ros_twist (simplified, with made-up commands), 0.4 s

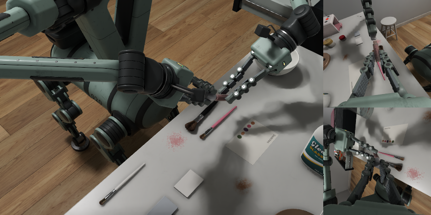R 522 -129 131, 19 72 -67, -2 -68 -73, 15. L 542 -54 92, -22 -82 -53, -97 26 0, 16. Camera 800 -579 700, -44 47 -76, 74 68 0

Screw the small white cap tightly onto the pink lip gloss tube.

right_twist: {linear: {x: -0.002, y: 0.006, z: -0.004}, angular: {x: 0.00, y: -0.03, z: 0.02}}
right_gripper: {position: 0.010}
left_twist: {linear: {x: 0.000, y: 0.000, z: 0.000}, angular: {x: 0.00, y: 0.00, z: 0.00}}
left_gripper: {position: 0.000}
